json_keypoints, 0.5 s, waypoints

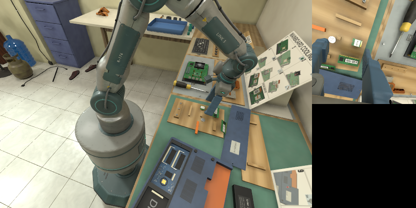R 476 131 875, -16 14 -98, 16 98 12, 82. Base. Camera 291 -409 1360, -10 69 -72, 99 16 2
{"arm": {"points": [495.9, 113.3, 992.2, 467.9, 80.5, 869.1, 484.5, 180.7, 881.0]}, "base": [0.0, 0.0, 0.000]}

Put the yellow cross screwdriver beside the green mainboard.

{"arm": {"points": [561.0, 29.7, 978.9, 527.5, 2.7, 855.8, 544.0, 102.3, 871.9]}}
